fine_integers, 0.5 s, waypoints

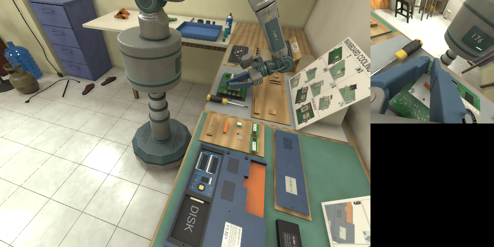R 452 -162 881, -88 -14 -46, -23 96 15, 7. Base. Camera 352 -940 1360, -11 69 -72, 99 17 2
45175,-16168,88149,3309,-20219,-28,725,0,0,0

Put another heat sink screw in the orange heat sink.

44941,-16284,87379,3363,-20132,63,528,8,0,1
